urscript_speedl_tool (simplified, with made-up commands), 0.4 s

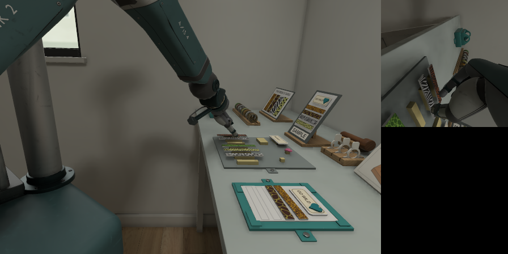R 148 213 690, 63 78 7, -4 -6 100, 8, tips 15 31 124, 15 63 126, 6 44 74. Base. Camera 1107, 1 28 96, 100 -2 0

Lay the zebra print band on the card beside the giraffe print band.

speedl(in_tool([0.024, -0.006, 0.029, 0.00, 0.00, 0.00]), a=5)
rq_move(234)
set_thumb([0.000, 0.000, 0.000])
set_index([0.000, 0.000, 0.000])
set_middle([0.000, 0.000, 0.000])
set_base([0.000, 0.000, 0.000])
